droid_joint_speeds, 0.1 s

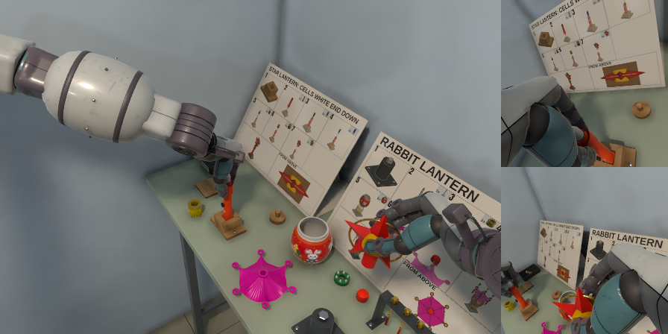R joints 37 61 -26 110 82 -47 39, 661 -254 273, -2 71 -71, 100 3 0, 28, tips 22 32 153, 30 80 154, 6 80 154. L joints 102 35 -113 97 46 -62 90, 769 123 142, -1 2 -100, -98 -18 1, 8, tips 21 -38 153, 23 -79 154, 9 -55 83. Torso joints 546. Base. Camera 156 -290 770, 69 39 -61, 49 -87 0

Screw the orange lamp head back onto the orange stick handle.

[-0.01, -0.01, -0.01, -0.02, 0.00, 0.00, -0.01, 0.89, 0.000, 0.000, 0.000, 0.000, 0.000, 0.000, 0.000, 0.000, 0.000, 0.09, 0.16, -0.19, -0.13, 0.48, 1.13, -1.63, 1.00, 0.000, 0.000, 0.000, 0.000, 0.000, 0.000, 0.000, 0.000, 0.000, 0.006, 0.000, 0.000, 0.00]
